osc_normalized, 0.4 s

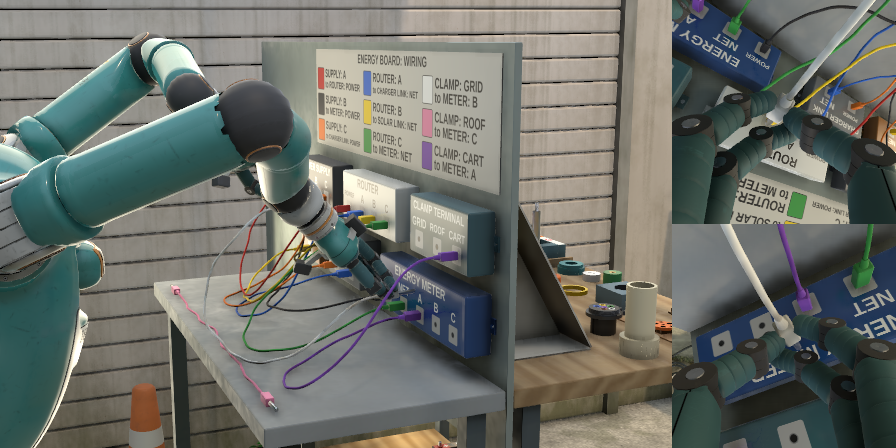R 602 -133 124, 69 3 -72, 25 93 27, 0, tips 0 -8 144, 12 14 147, -12 -4 143. L 489 28 250, 66 12 -74, -45 86 -26, 0, tips 0 8 144, 12 -13 148, -12 3 143. Base. Camera 27 -1455 510, 34 92 -19, 94 -35 -1

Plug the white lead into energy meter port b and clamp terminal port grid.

[0.000, 0.000, 0.000, 0.000, 0.000, 0.000, 1.00, 0.000, 0.000, 0.000, 0.000, 0.000, 0.000, 0.000, 0.000, 0.000, 0.202, -0.127, -0.020, -0.001, 0.006, -0.233, 1.00, 0.000, -0.022, -0.013, 0.000, 0.018, -0.005, 0.000, 0.021, -0.013, 0.000, 0.000, 0.000]
